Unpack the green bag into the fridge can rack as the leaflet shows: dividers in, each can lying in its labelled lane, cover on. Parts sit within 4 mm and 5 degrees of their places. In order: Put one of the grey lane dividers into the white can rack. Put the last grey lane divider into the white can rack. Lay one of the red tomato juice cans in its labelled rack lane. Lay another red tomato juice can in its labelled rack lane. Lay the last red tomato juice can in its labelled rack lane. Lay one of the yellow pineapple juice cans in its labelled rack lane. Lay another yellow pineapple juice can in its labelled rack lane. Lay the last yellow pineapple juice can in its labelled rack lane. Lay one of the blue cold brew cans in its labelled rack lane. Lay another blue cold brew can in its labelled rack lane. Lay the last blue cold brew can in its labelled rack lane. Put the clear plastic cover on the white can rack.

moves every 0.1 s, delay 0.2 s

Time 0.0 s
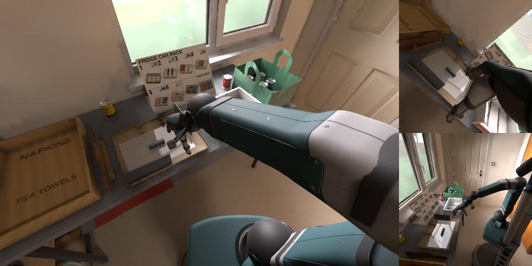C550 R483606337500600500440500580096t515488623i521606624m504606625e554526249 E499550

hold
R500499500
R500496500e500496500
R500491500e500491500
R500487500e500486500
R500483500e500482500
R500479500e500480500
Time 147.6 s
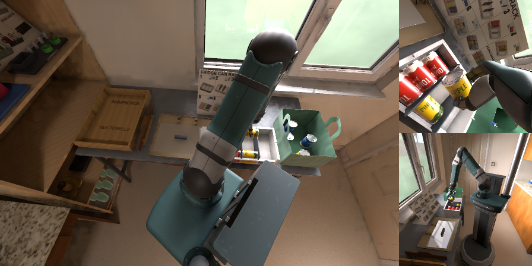C558 R571688374526591467504533594047t515516624i522578626m505579625e539548336 E448558

R503505498
hold
R501499499500500500500
hold
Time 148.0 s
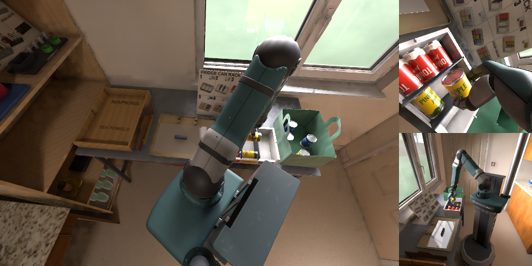C558 R574693372528590466501535594047t515516624i522578626m505579625e544552338 E448558

hold
hold
R499498500
hold
hold
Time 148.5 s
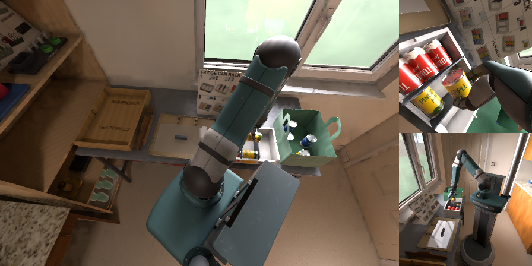C558 R575693372528590466501535594047t515516624i522578626m505579625e544552338 E448558

hold
R501505501503501498500
R501511501506502496500
R501512500505502497500
R500511500t504533491
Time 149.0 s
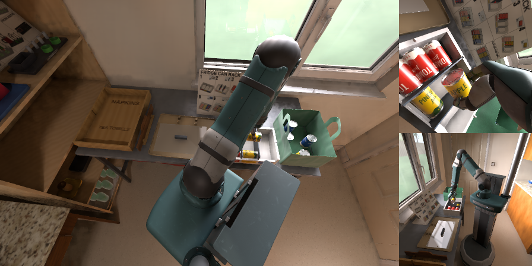C558 R575693372529590468502533594047t515516624i522578626m505579625e544553338 E448558

R502508500
R503506500
R502508500501500499500
R500510500503500498500
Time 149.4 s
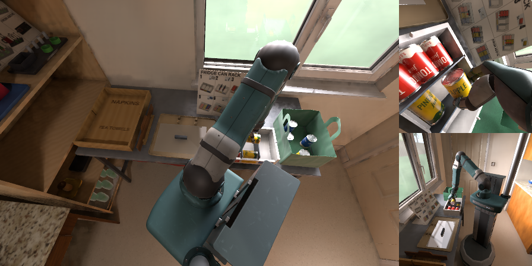C558 R575698372531591471505529596047t516516624i522578626m505579625e546557340 E448558

R499507500
hold
hold
hold
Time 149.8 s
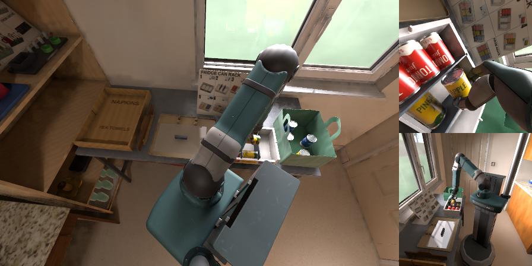C558 R576702372532591473506526596047t517516624i522578626m505578625e548560342 E448558

R499508499505501497500
R497517498509501493500
R497522498510500492500
R497523498509500493500
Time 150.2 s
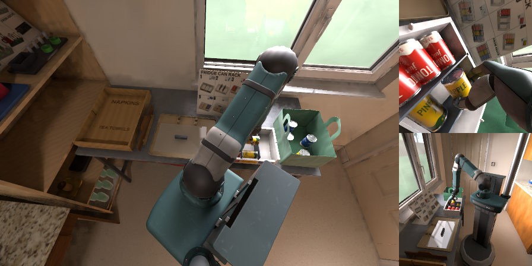C558 R576704372535591477507521597047t517516624i522578626m505578625e548561343 E448558

R498521498506500496500
R499516499t501525494i499483496m500491498
R500508500t500509499i499494500m500497500
R499502500500500500500t500499500i500501500m500501500
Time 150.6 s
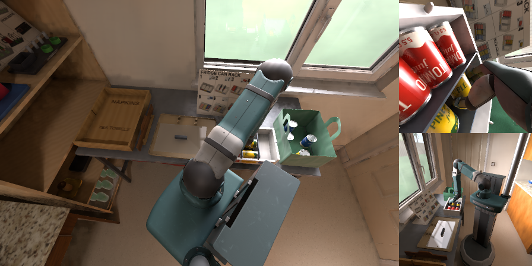C558 R575714372542590487509510599047t517516624i522578626m505578625e552573348 E448558

Rt500497500i500503500m500503500
Rt500496500i500505500m500505500
Rt499491500i500508500m500509500
Rt499494500i500505500m500505500
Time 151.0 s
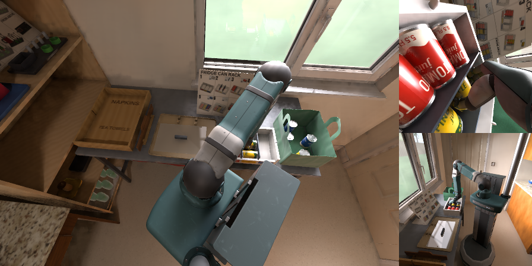C558 R575715372542590487509510599053t517513625i522581626m504581625e553575349 E448558

Rt499497500i500501500m500501500
R500499500t499500500
R500492500t498500500
R500483500
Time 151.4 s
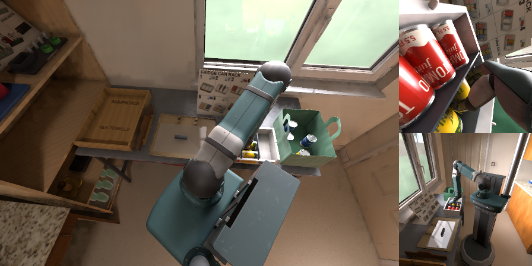C558 R575715372542590487509510599063t516508625i522586626m504586625e553575349 E448558

R500472500
R500463499t500496500i499504500m500504500
R498456496
R495453493
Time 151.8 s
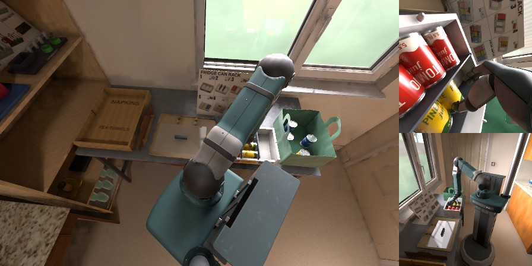C558 R575706372542590487509510599062t515508625i522585626m504585625e550568346 E448558

R490455487
R486460481
R487469482500501500500
R491479486
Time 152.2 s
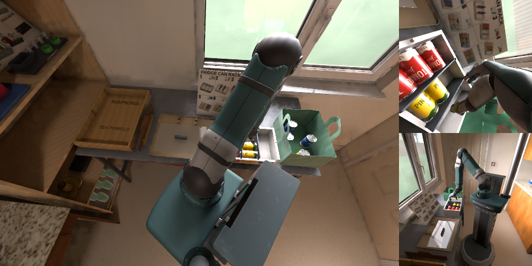C558 R571686368542590487509510599070t515504625i521589626m504589625e543550336 E448558

R495490492
R499497497
hold
hold
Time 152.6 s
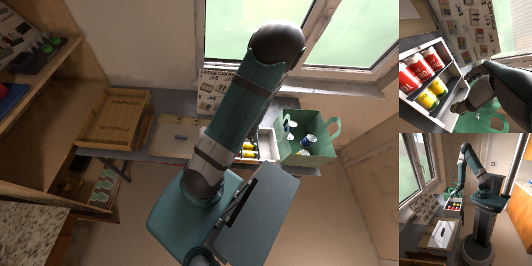C558 R568679363542590487509510599070t515504625i521589626m504589625e536540328 E448558

R500500501 B499500498
B490500491
R500500500 B475500478
B461501466
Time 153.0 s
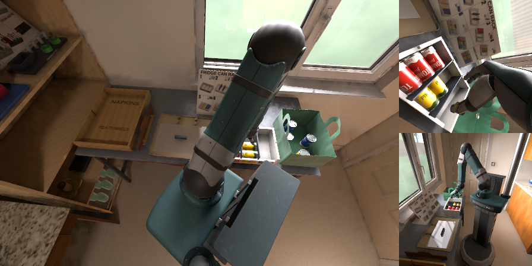C558 R568679363542590487509510599070t515504625i521589626m504589625e536540328 E448558

B455502459
B458502462
R498500501 B469501473
B485500487
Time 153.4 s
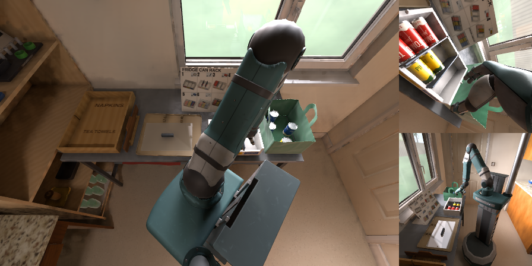C558 R568679363542590487509510599070t515504625i521589626m504589625e533540330 E448558

R498500501 B496500488
B501500475
B501500458
R502500499 B500500449
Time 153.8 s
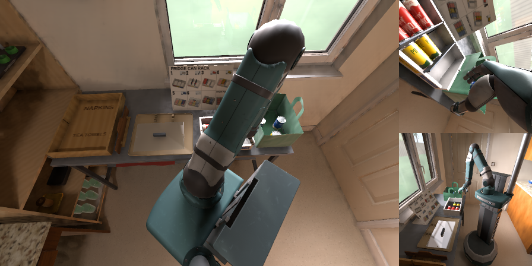C558 R568679363542590487509510599070t515504625i521589626m504589625e536540328 E448558

B499500453
B500500468
hold
R499500500
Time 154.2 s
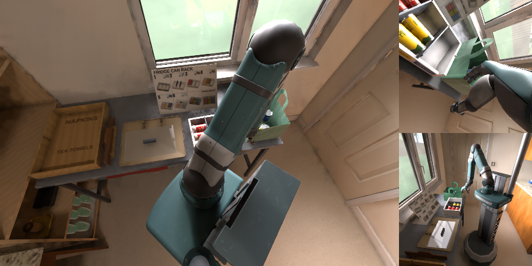C558 R568679363542590487509510599070t515504625i521589626m504589625e536540328 E448558

hold
hold
hold
R505494507502503502500
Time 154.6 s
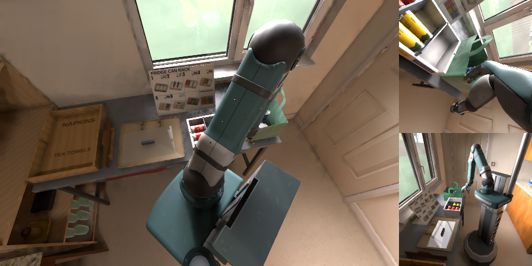C558 R568679363542590487509510599070t515504625i521589626m504589625e536540328 E448558

R511488515504507504500
R518481523506511506500
R524476531508514508500
R528477537509516509500
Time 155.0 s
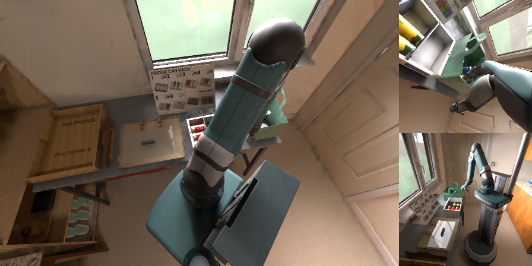C558 R571675367538592488516507599070t515504625i521589626m504589625e536539327 E448558

R531482540508517510500
R534493541508517511500
R535504540507517510500
R533515538507517511500
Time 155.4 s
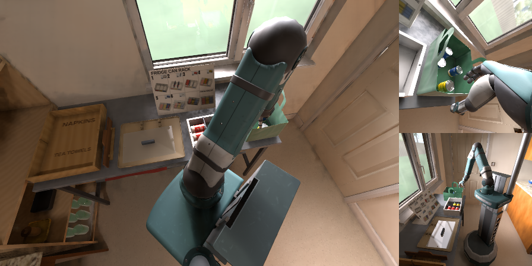C558 R583667384521597492539499592070t515504625i521589626m504589625e535538325 E448558

R530524535507517511500
R523534526505513508500
R514542515504509505500
R507547504
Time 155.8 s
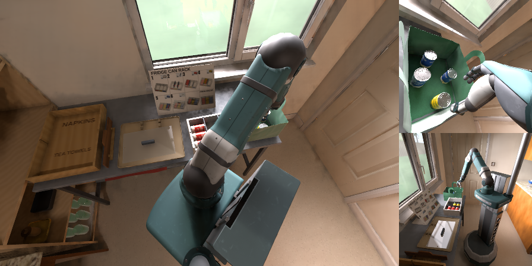C558 R595675400503600498561500580070t515504625i521589626m504589625e544549334 E448558

R503547495501502500500
R502539489501502499500
R502527486
R501513490500501500500
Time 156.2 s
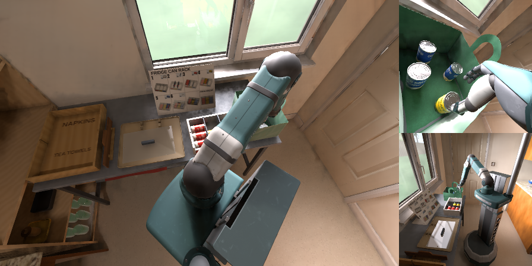C558 R598694401500600500566501575070t515504625i521589626m504589625e552564342 E448558

R500504496
hold
hold
R500511500t500503500i500497500m500497500
R499522500t501507500
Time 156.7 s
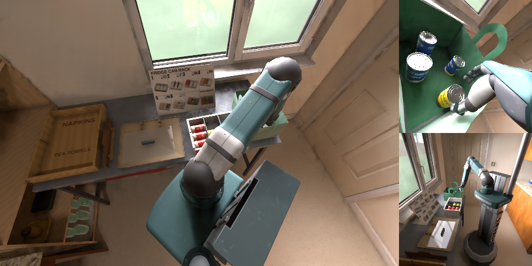C558 R599699398500600500567500574070t515504625i521589626m504589625e554569343 E448558

R499526500t500503500m500496500
R500523500t500510500i500490500m500488500
R500514499t500510500m500488500
R500505500t500510500i500490500m500489500
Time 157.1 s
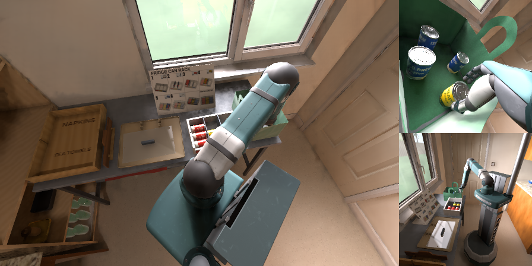C558 R598706398500600500567500574063t515509625i521587626m504586625e556574345 E448558

Rt500503499i500498499m500499499
Rt501518497i500489498m500495498
R500499499t503533492i500481496m500490497
R500489500t503537489i500477494m500487496
R500476500t503538488i499474493m500484496
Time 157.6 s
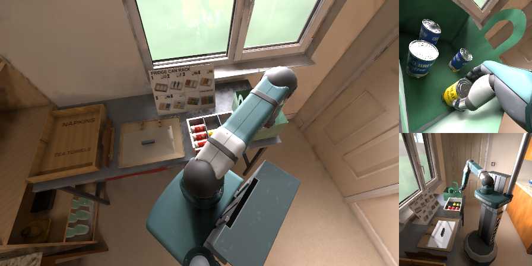C558 R598710398500600500567500574049t515515624i521578625m504578625e557578346 E448558

R500460500t503538488i499473493m500483496
R500449500
R500443500
R500442500t503536489i499476494m501485496
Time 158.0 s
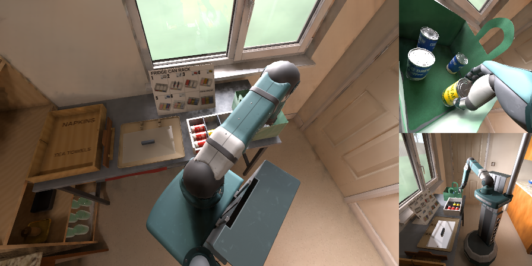C558 R598701398500600500567500574046t515517624i521577625m504577625e555570344 E448558

R500442500t502533490i499478495m501486496
R498442500t502531492i499480496m501487497
R491444500500498500500t501529493i499481496m501488497
R483445501500497499500t501528493i499482496
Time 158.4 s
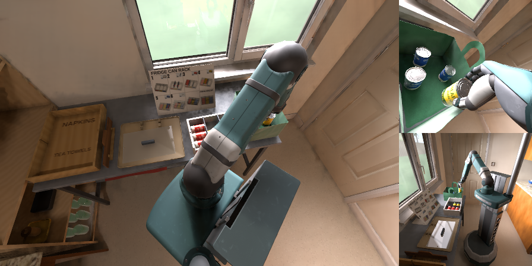C558 R598676398500600500567500574046t516516625i521577625m504577625e547553335 E448558

R474449501501495499500
R466453501501494498500t501527494m501489497
R460458501501493498500t501528493m501488497
R456462501501492499500t502530493i499481496
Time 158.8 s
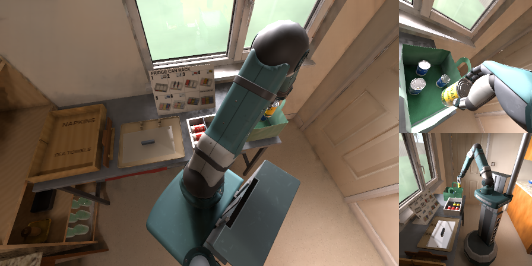C558 R592653398502600501564498577046t515516624i521577625m504577626e536538325 E448558

R451471501501491500500t502531492i499480496m500487497
R447480502501490500500t502532492
R443493502501489500500
R441504502500489501500m501487496
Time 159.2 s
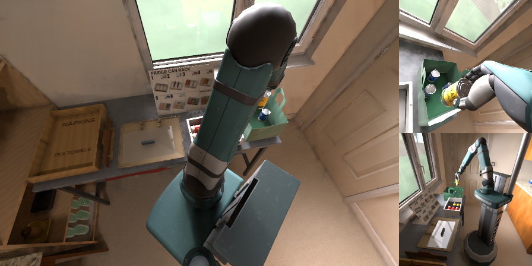C558 R574638398504600503554495584046t515516624i521577625m504577626e522529314 E448558

R441512502500488501500
R442517502500488501500
R443520501499488501500t502531493
R444522501499488501500
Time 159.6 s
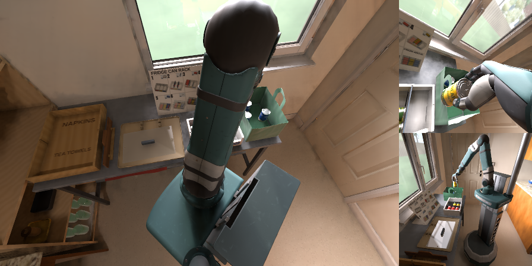C558 R550638397504600505540494592046t515516624i521577625m504576626e514526309 E448558

R444524501500488501500
R444526501499487501500
R445528501499487501500
R446529501499487501500
